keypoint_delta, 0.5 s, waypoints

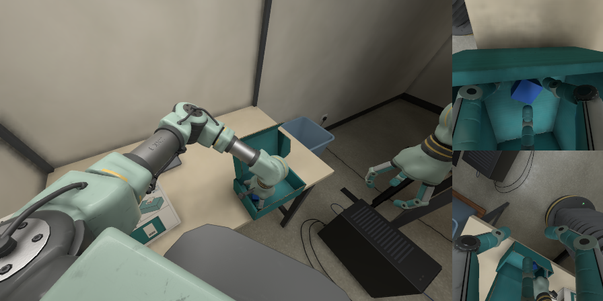R 441 415 245, 0 100 0, -82 0 -57, 60, tips 0 -38 147, 33 19 147, -33 19 147. L 126 645 355, -4 98 20, -85 -14 51, 54, tips 0 34 146, 31 -18 146, -30 -17 146. Base. Camera 677, 0 73 68, 100 0 0

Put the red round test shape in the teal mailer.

R500500500503500502496500497t500500500i500500500m500500500 L479399452483500494516498508t500508500i506497500m493496500 B500500500
